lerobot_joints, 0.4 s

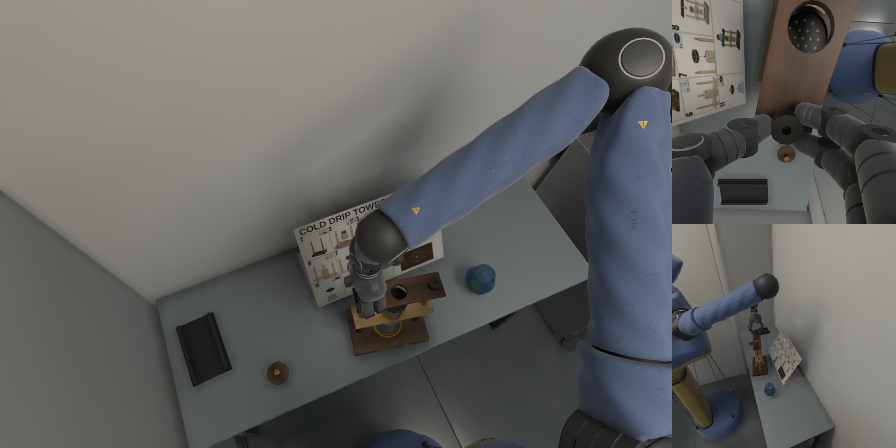R joints 124 34 -121 133 -64 14 17, 555 -136 358, -1 0 -100, -98 21 1, 19, tips 0 -21 176, 15 19 177, -15 20 177. Torso joints 877. Base. Camera 322 87 1342, 39 -25 -89, -56 -83 -1
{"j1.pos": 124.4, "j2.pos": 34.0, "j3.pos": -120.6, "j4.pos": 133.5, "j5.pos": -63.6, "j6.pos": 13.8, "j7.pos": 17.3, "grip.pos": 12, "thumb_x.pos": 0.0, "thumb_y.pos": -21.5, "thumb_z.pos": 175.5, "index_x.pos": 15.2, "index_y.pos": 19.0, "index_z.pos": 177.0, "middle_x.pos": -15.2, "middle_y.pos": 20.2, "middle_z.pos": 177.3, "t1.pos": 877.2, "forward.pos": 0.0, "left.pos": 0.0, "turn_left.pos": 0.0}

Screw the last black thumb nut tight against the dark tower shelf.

{"j1.pos": 123.6, "j2.pos": 34.4, "j3.pos": -119.4, "j4.pos": 133.6, "j5.pos": -65.0, "j6.pos": 14.0, "j7.pos": 61.0, "grip.pos": 2, "thumb_x.pos": 0.0, "thumb_y.pos": -2.4, "thumb_z.pos": 167.5, "index_x.pos": 15.2, "index_y.pos": 6.0, "index_z.pos": 172.0, "middle_x.pos": -15.2, "middle_y.pos": 5.2, "middle_z.pos": 171.3, "t1.pos": 876.2, "forward.pos": -0.1, "left.pos": 0.1, "turn_left.pos": 0.0}
